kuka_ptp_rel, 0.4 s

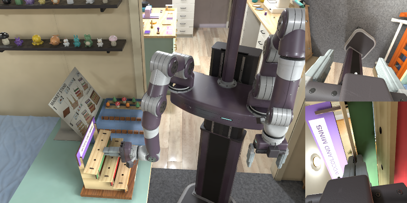R joints 2 64 73 46 64 -90 92, 400 -400 161, 41 -91 -2, -1 2 -100, 6. L joints 17 2 27 136 -1 16 9, 269 253 312, 0 0 -100, 43 -90 0, 94. Torso joints 950. Base. Camera 999 246 1054, -69 -43 -59, -51 86 -4

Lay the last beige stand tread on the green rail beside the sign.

R: PTP_REL {A1 0.10, A2 -1.43, A3 0.71, A4 0.97, A5 -0.46, A6 -0.32, A7 0.15}
R: GRIP(0.0)
L: PTP_REL {A1 0.19, A2 -0.05, A3 0.03, A4 0.07, A5 0.09, A6 -0.07, A7 -0.27}
